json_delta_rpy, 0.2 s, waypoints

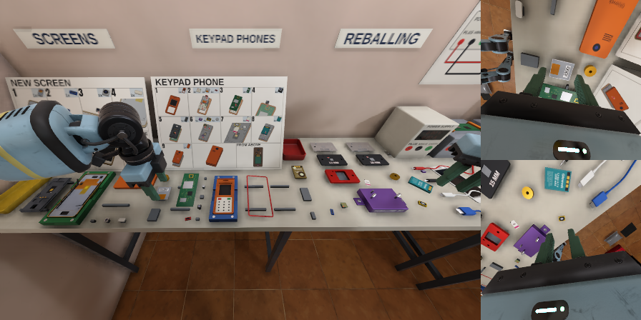R 455 -530 953, 1 0 -100, -49 -87 0, 28. L 490 235 894, 0 0 -100, 100 2 0, 56. Base. Head 0 44. Camera 210 0 1272, 72 0 -70, 0 -100 0

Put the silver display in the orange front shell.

{"left": {"position": {"x": -0.1, "y": 0.1, "z": -9.3}, "rotation": {"roll": 0.1, "pitch": -0.1, "yaw": 0.1}}, "base": {"forward": 0.1, "left": 0.0, "turn_left": 0.0}, "head": {"pan": -0.1, "tilt": 0.0}}
